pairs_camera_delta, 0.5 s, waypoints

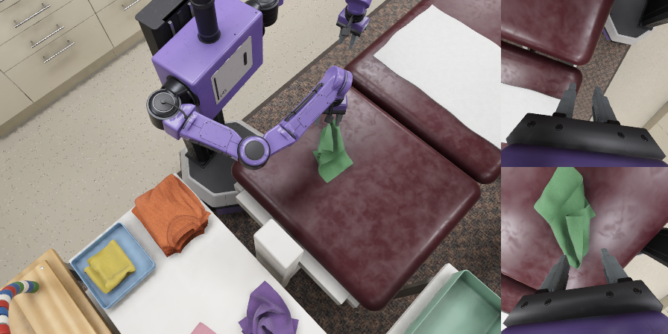R 270 -161 1315, 4 48 88, -100 -3 6, 60. L 352 -456 1363, 4 40 91, -80 -54 27, 32. Base. Camera 2024, -4 -40 -92

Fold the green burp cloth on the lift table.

R: position x=-33 y=+90 z=-77 rotation rx=+4.6 ry=+1.2 rz=+3.2 grip=+25 | L: position x=+0 y=+1 z=-1 rotation rx=+0.1 ry=+0.0 rz=+0.0 | base forward=+0 left=+0 turn_left=+0.0
